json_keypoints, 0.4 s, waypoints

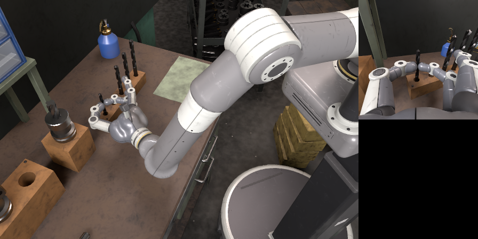R 346 648 955, 93 38 0, 38 -93 0, 1, tips 0 -15 158, 30 95 176, 0 10 161, -30 95 176. Camera -320 661 1614, 60 -24 -76, -37 -93 0
{"arm": {"points": [234.5, 603.2, 955.4, 341.6, 658.2, 955.1, 349.7, 638.4, 955.2], "thumb": [0.0, -14.9, 158.1], "index": [30.3, 94.5, 176.3], "middle": [0.0, 9.8, 160.6], "ring": [-30.3, 94.5, 176.4]}}

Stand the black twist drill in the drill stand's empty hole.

{"arm": {"points": [234.6, 602.9, 955.9, 339.8, 662.5, 954.9, 351.5, 634.1, 954.8], "thumb": [0.0, -20.7, 158.1], "index": [30.3, 98.5, 174.7], "middle": [0.0, 16.2, 160.5], "ring": [-30.3, 98.5, 174.7]}}
